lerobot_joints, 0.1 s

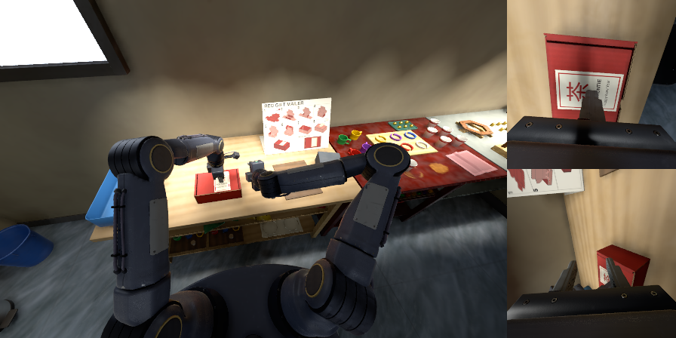R joints 31 56 62 124 45 -61 10, 535 -75 174, 80 16 -58, -59 -2 -81, 50. L joints -19 57 -7 73 -16 57 -64, 568 68 91, 0 0 -100, -100 -2 0, 0. Torso joints 510. Base. Head -9 49. Camera 52 -12 741, 65 -10 -75, -15 -99 0
{"right_j1.pos": 30.6, "right_j2.pos": 56.0, "right_j3.pos": 62.2, "right_j4.pos": 123.5, "right_j5.pos": 45.2, "right_j6.pos": -61.5, "right_j7.pos": 10.2, "right_grip.pos": 46, "left_j1.pos": -19.0, "left_j2.pos": 56.8, "left_j3.pos": -6.8, "left_j4.pos": 72.9, "left_j5.pos": -16.2, "left_j6.pos": 56.8, "left_j7.pos": -64.4, "left_grip.pos": 0, "t1.pos": 510.2, "forward.pos": 0.0, "left.pos": 0.0, "turn_left.pos": 0.0, "pan.pos": -8.6, "tilt.pos": 48.7}

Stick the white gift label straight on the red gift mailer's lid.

{"right_j1.pos": 30.6, "right_j2.pos": 56.0, "right_j3.pos": 62.2, "right_j4.pos": 123.6, "right_j5.pos": 45.1, "right_j6.pos": -61.5, "right_j7.pos": 10.3, "right_grip.pos": 46, "left_j1.pos": -20.5, "left_j2.pos": 53.4, "left_j3.pos": -7.3, "left_j4.pos": 81.0, "left_j5.pos": -16.9, "left_j6.pos": 52.5, "left_j7.pos": -62.1, "left_grip.pos": 0, "t1.pos": 510.3, "forward.pos": 0.1, "left.pos": -0.1, "turn_left.pos": 0.0, "pan.pos": -8.6, "tilt.pos": 48.7}
